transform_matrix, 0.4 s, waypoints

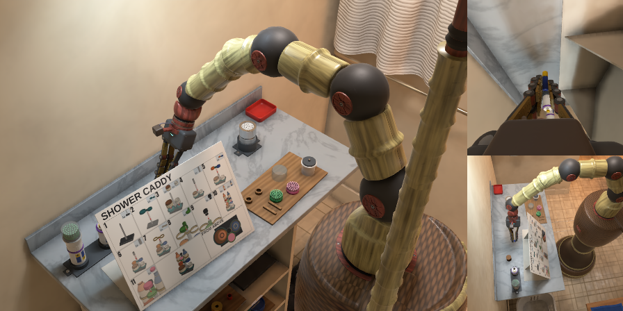R 691 -99 134, 15 40 -90, -92 38 2, 13. Base. Camera -72 898 1370, 35 -65 -68, -88 -48 1
matrix: -0.351 -0.925 0.145 0.691 -0.833 0.380 0.402 -0.099 -0.427 0.020 -0.904 0.134; gripper: 0.013
base: 0.000 0.000 0.000

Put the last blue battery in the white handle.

matrix: -0.303 -0.912 0.278 0.740 -0.642 0.411 0.648 0.036 -0.705 0.018 -0.709 0.154; gripper: 0.000
